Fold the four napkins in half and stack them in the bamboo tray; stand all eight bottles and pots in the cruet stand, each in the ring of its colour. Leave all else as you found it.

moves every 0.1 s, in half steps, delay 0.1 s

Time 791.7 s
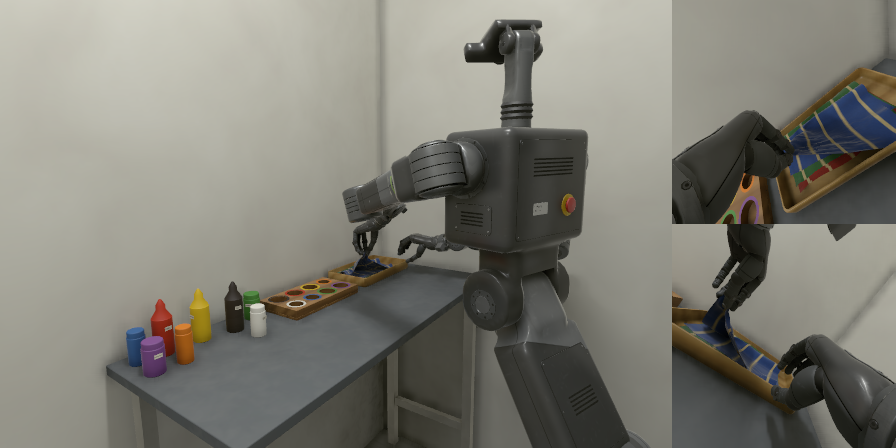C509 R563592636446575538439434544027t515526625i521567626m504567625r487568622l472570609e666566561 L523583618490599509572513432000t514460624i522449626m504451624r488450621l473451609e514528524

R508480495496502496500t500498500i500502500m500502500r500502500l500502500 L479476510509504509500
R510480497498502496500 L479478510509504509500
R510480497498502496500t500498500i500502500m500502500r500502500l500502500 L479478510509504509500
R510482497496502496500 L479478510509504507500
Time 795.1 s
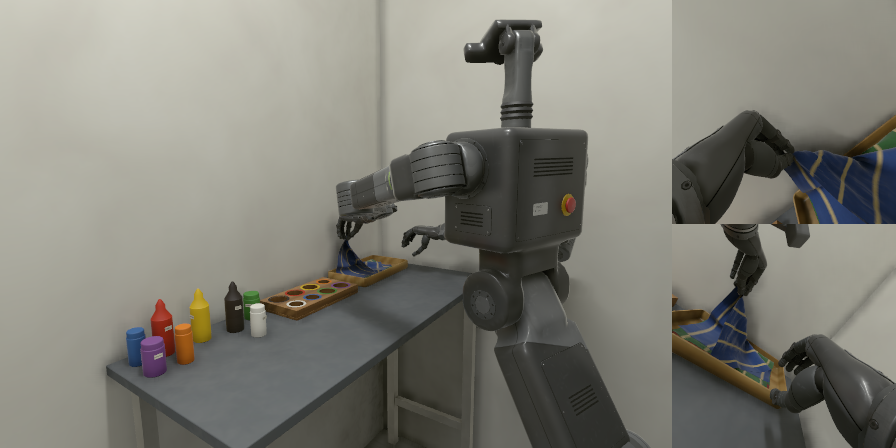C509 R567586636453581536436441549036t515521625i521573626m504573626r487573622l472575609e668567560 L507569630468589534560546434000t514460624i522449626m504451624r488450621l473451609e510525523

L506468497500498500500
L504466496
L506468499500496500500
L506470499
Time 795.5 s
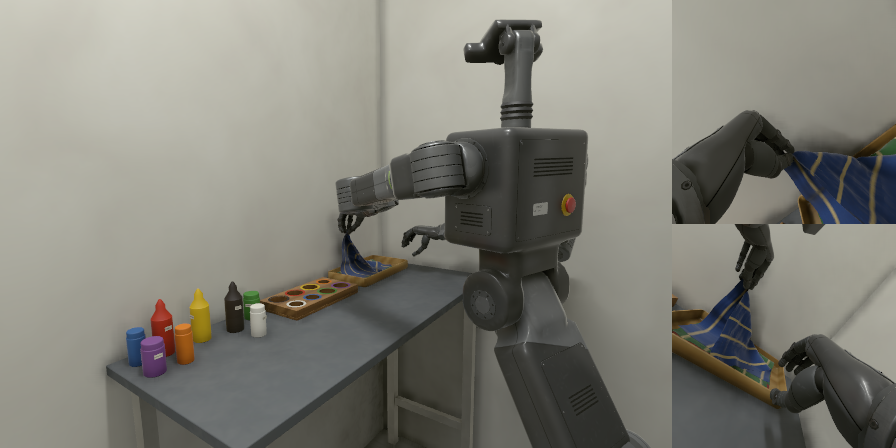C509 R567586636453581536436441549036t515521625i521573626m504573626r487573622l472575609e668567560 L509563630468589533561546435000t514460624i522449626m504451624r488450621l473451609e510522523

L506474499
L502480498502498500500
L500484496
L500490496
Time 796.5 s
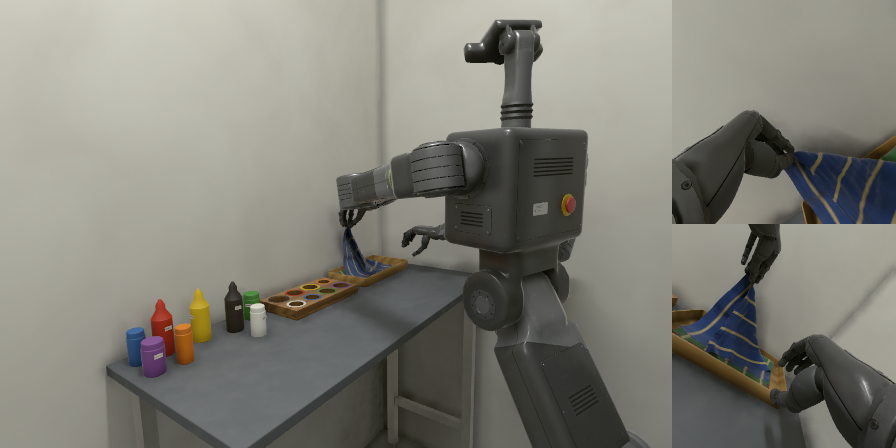C509 R567586636453581536436441549036t515521625i521573626m504573626r487573622l472575609e668567560 L509559630467588533561547436000t514460624i522449626m504451624r488450621l473451609e510521524

R487496491497510506500l501501500 L500496496
R479498484495516512500 L500494496
R477500482495518516500t500499500i500501500m500501500r500501500l500501500 L498492496e502490504
R474498480494520518500 L498490498
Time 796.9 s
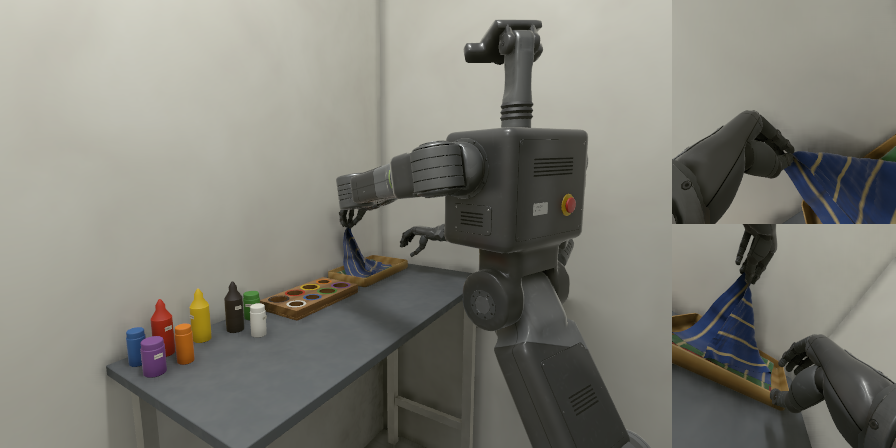C509 R564586633450578538446438557037t515521625i521573626m504573626r487574622l473575609e661574552 L509559630467588534561547437000t514460624i522449626m504451624r488450621l473451609e510520524

R475498482494522518500l500501500 L500490498
R473498482493522515500 L500490496
R473498482493522515500t500499500i500501500m500501500r500501500l500501500 L500490496
R473498482494522518500 L498490496
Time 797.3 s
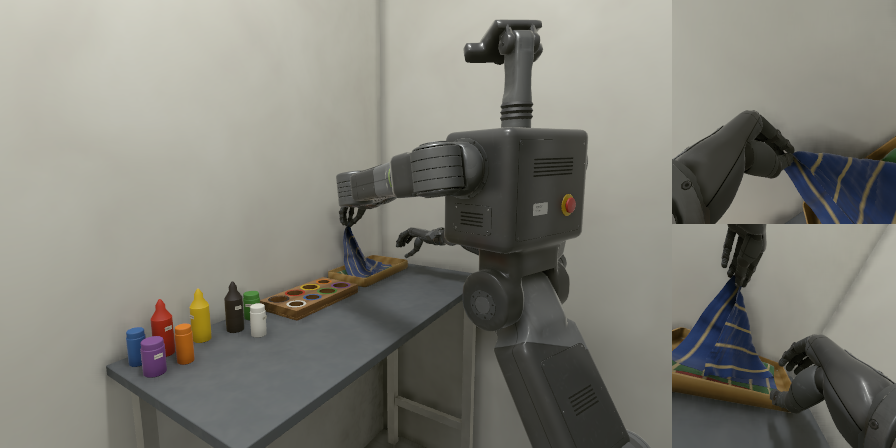C509 R559586631448575541460436566038t515520625i521574626m504574626r487574622l473576609e647582540 L509558630467588533561547436000t514460624i522449626m504451624r488450621l473451609e510519524

R473498482494522518500l500501500 L500492498
R473498482494520518500 L500492498
R473498482494520518500t501499500r500501500 L500492498
R473500482493522515500e423500441 L500490496
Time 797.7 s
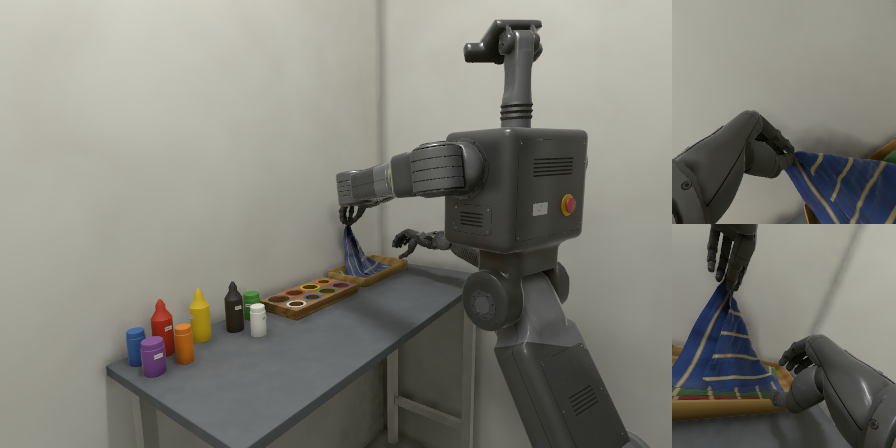C509 R554586628445570545478435573040t515520625i521574626m504574626r487575622l473577609e631586527 L509557630467588533561547436000t514460624i522449626m504451624r488450621l473451609e510518524

R475500482493520515500e434496450 L500492496
R483498486497514510500t500499500e476498480
R493498493500506504500e519502512
Re545504534
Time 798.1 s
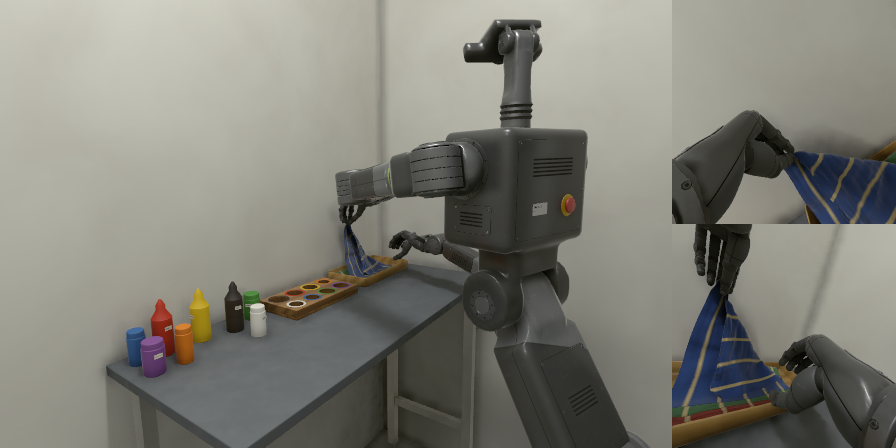C509 R550586626445568549490436576041t515519625i521574626m504575626r487576622l473577609e625585522 L509556630467588534561547437000t514460624i522449626m504451624r488450621l473451609e510518524

Re554502545
Re556498547
Re558494551
Re557490555
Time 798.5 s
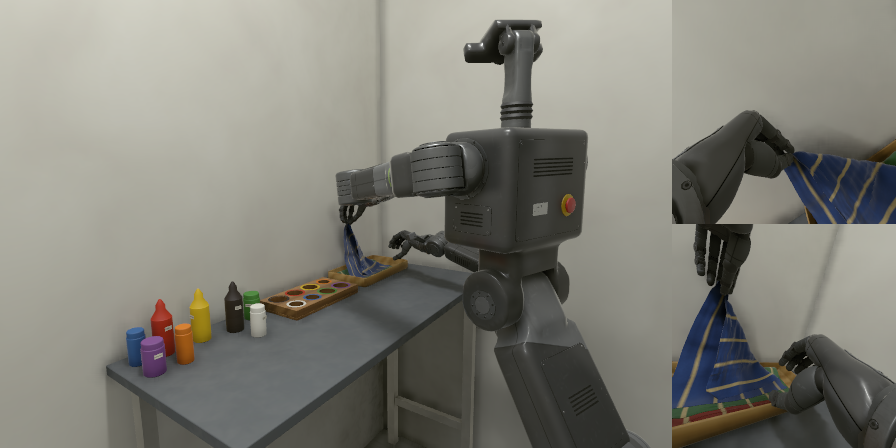C509 R551586626445568549489436576041t515519625i521574626m504575626r487576622l473577609e636585530 L509556630467588533561547436000t514460624i522449626m504451624r488450621l473451609e510518524

Re559484561
Re556478567
Re554472571
R498498496498502502500i500501500m500501500l500501500e539474558 L500496498
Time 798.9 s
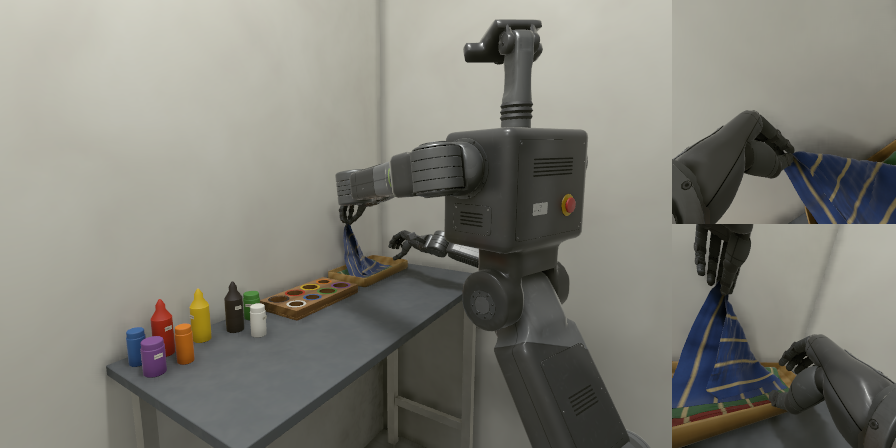C509 R551586626445568549490436576041t515519625i521574626m504575626r487576622l473577609e646582542 L509556630467588533561547436000t514460624i522449626m504451624r488450621l473451609e510518524

R489498489497510508500e502492520 L498494496
R479498482495516514500e464510479 L498490496
R472498479492520517500e445518461
R472498479492520517500t500499500i500501500m500501500r500501500l500501500e446514469 L498490496
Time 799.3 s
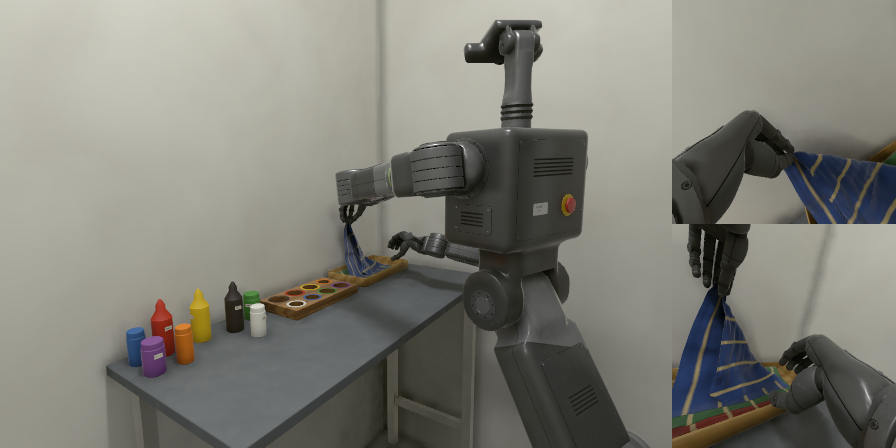C509 R547586623444565552503439579042t515518625i521575626m504575626r487576622l472578609e643582542 L509555630467588534561547437000t514460624i522449626m504451624r488450621l473451609e509517524

R471498481494522518500e453506482 L500492496
R473498482494522518500e459502492 L502490498
R473496482494522518500t500499500e460498497 L502490498
R473500482493520515500i500501500m500501500r500501500l500501500e462496501 L500492498
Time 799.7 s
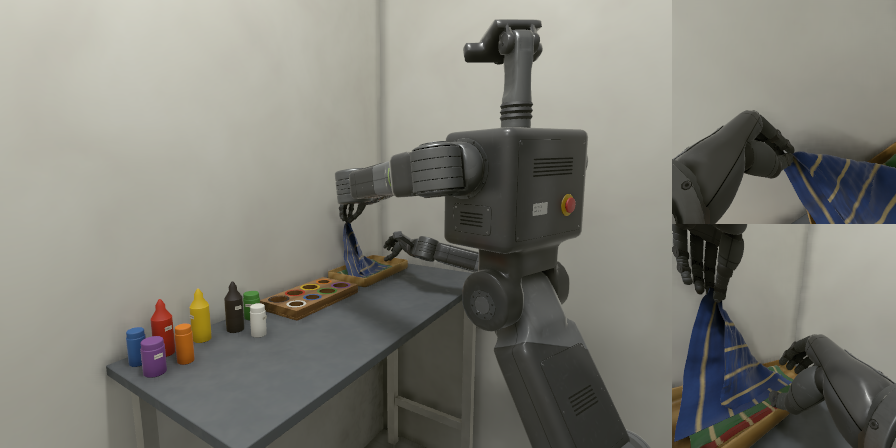C509 R543586621445561557520443580044t515518625i521576626m504576626r487577622l472579609e635583539 L509554630467588533561547436000t514460624i522449626m504451624r488450621l473451609e509517524

R472498479493520515500e459494505 L500492496
R472498479492520517500t500499500e459492507 L498492496
R473498482494522518500e457490508 L500490496
R475498482495520516500t500499500r500501500l500501500e457490506 L500490498
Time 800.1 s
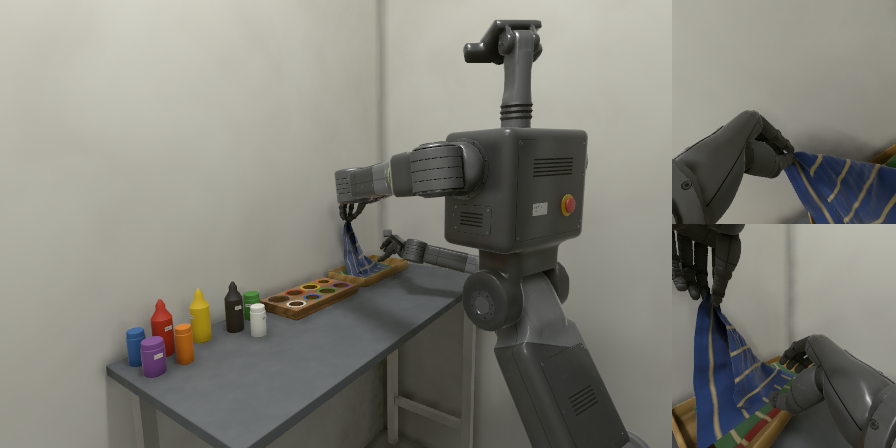C509 R537586617447557562539451578045t515517625i521577626m504577626r487577622l472579609e627581540 L509553630467588533561547437000t514460624i522449626m504451624r488450621l473451609e509516524

R477498484495518514500e456492498 L500492498
R479498486495516514500e459492492 L500494498
R483498488495512510500e468492497 L500492496
R489498491497508506500e480492502
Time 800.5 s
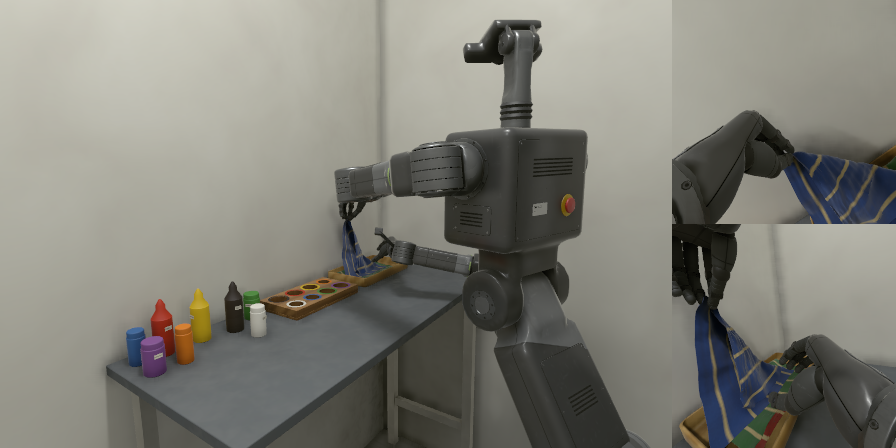C509 R533586615448555566550457575046t515516625i521577626m504577626r487578622l472580609e620580539 L509552630467588534561547437000t514460624i522449626m504451624r488450621l473451609e509516524

R497498494498504504500e492496503
R500496498
hold
L502498498
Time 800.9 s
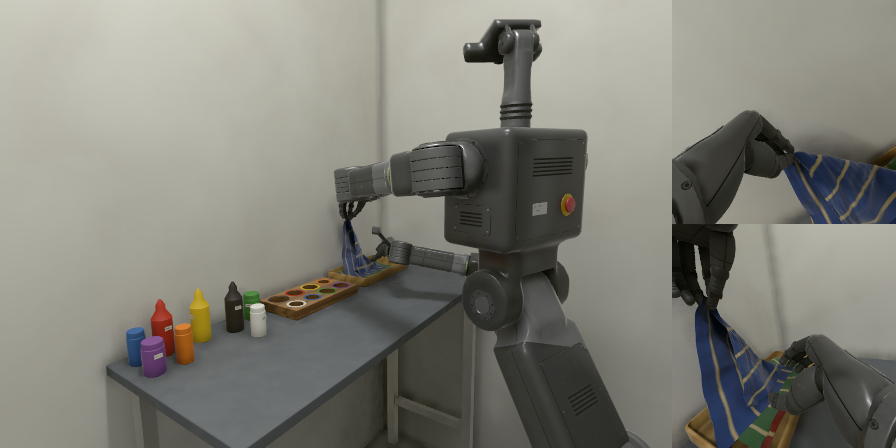C509 R533586615448555566551458575046t515516625i521577626m504577626r487578622l472580609e619579540 L509552630467588533561547437000t514460624i522449626m504451624r488450621l473451609e509516524

hold
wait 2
R502498500 L502498498
hold
hold
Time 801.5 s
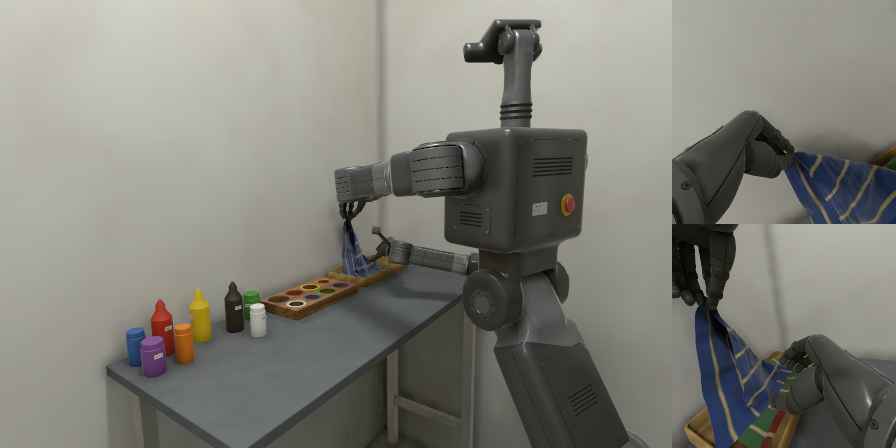C509 R533586615448555566551458575046t515516625i521577626m504577626r487578622l472580609e619579540 L510552630467588533561547437000t514460624i522449626m504451624r488450621l473451609e509516524

L502496498
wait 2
R496500498500502500500t500499500i500501500m500501500
R490500499498506502500e483492509
R480502500497510506500r500501500l500501500e470484518
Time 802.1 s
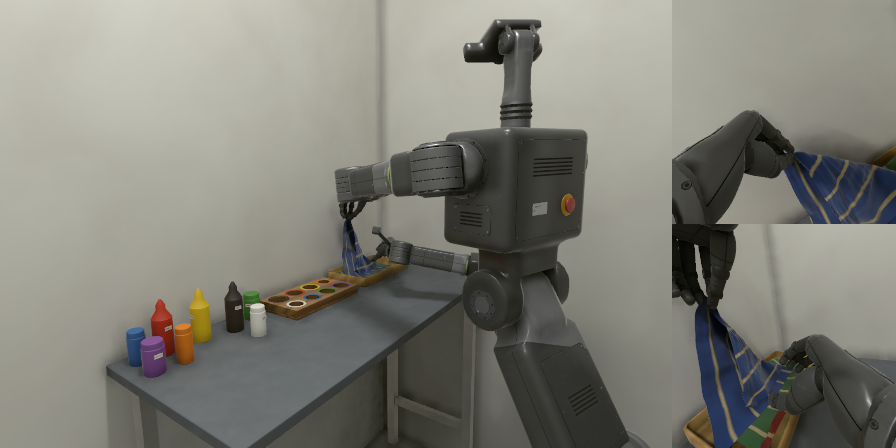C509 R532586615449555566553459574047t515516625i521578626m504578626r487578622l472580609e618579540 L510552630467588533561547437000t514460624i522449626m504451624r488450621l473451609e509516524

R472504502495512508500e460476523
R468504503493514509500t500499500i500501500m500501500e452470524
R467504505493514509500e450468524
R471504510493516509500r500501500l500501500e448466522
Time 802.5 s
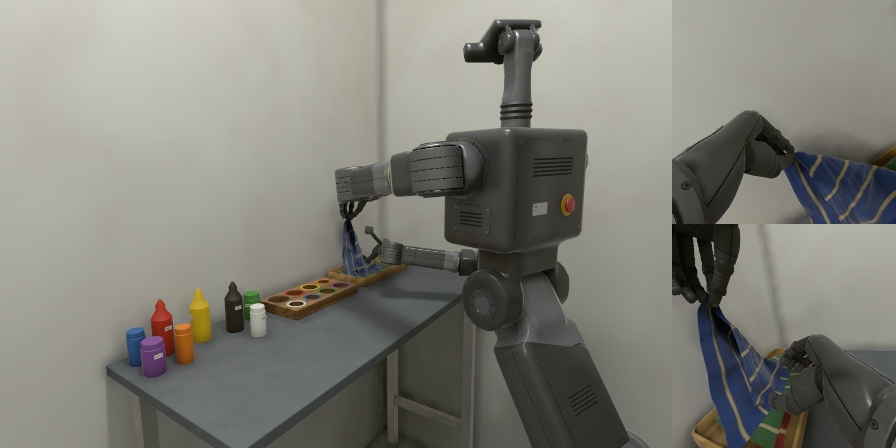C509 R527587616452555569560464571048t515515625i521578626m504579626r487579622l472581609e610574544 L510552630467588534561547437000t514460624i522449626m504451624r488450621l473451609e509516524

R473504512493516507500e446466515
R475502516495512508500e451464512
R476504518495508506500e457466512
R478502520e464464519
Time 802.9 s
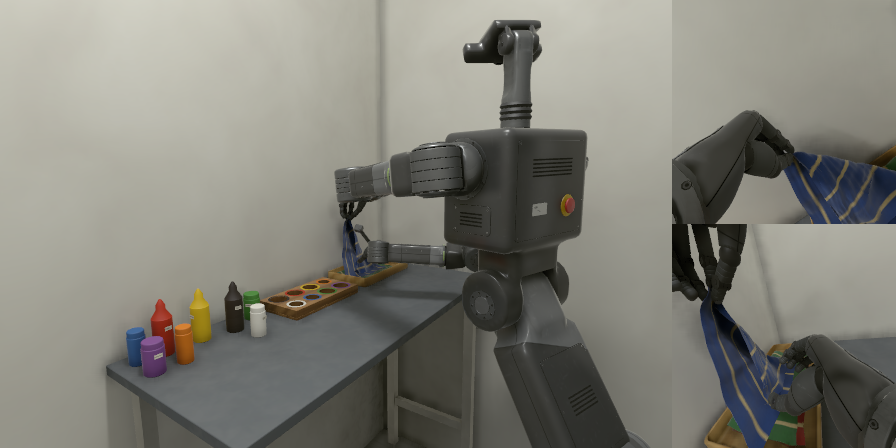C509 R522588619455554571568470566049t515515625i521579626m504579626r487580622l472582609e600567547 L510552630467588534561547437000t514460624i522449626m504451624r488450621l473451609e509516524

R480504522e468466523
R478502522500500500500e468462521
R480504522e467464515
R486502523e471468512
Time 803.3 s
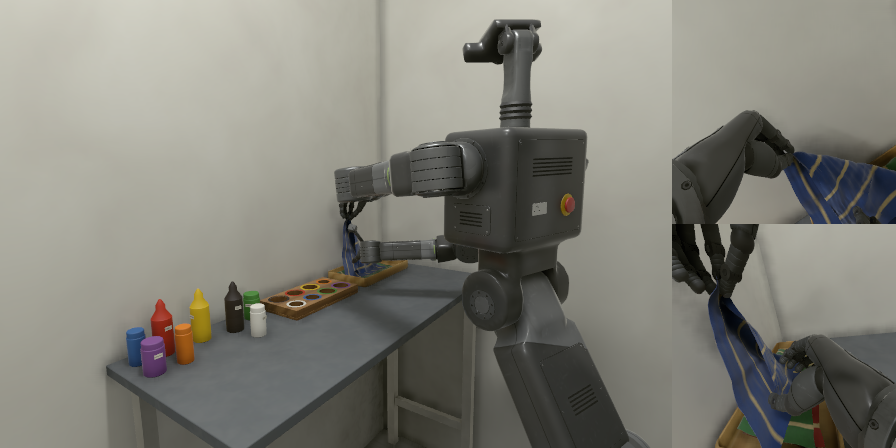C509 R517590624456555571570471566049t515515625i521579626m504579626r487580622l472582609e594561551 L510552630467588533561547436000t514460624i522449626m504451624r488450621l473451609e509516524

R494506524e479472512
R502506524e486478517
R510508525e494482520
R514510523e499486516
